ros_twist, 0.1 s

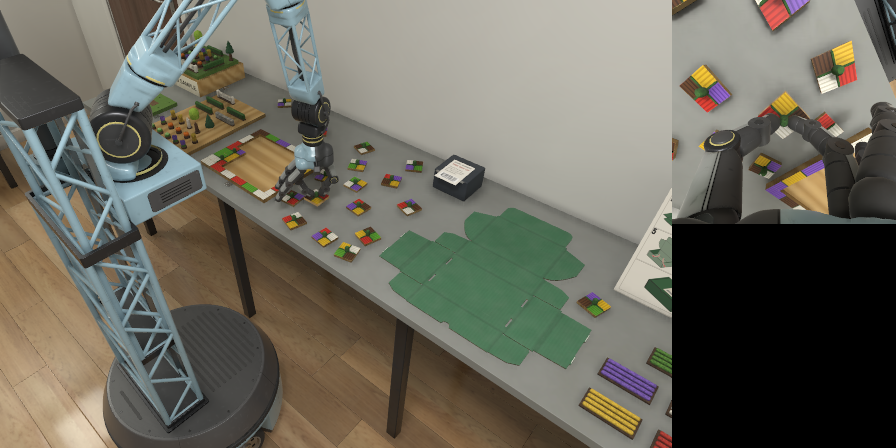R 504 -158 63, 0 0 -100, -77 64 0, 9, tips 0 -17 175, 30 115 165, 0 15 178, -30 115 164. Base. Camera -286 -1077 999, 51 54 -66, 71 -70 -2

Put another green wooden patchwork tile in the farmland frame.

twist: {linear: {x: -0.033, y: 0.152, z: 0.027}, angular: {x: -0.01, y: 0.00, z: -1.32}}
gripper: {position: 0.000}
thumb: {thumb_x: 0.000, thumb_y: 0.000, thumb_z: 0.000}
index: {index_x: 0.000, index_y: -0.024, index_z: 0.006}
middle: {middle_x: 0.000, middle_y: 0.000, middle_z: 0.000}
ring: {ring_x: 0.000, ring_y: -0.025, ring_z: 0.007}
cmd_vel: {linear: {x: 0.000, y: 0.000}, angular: {z: 0.00}}
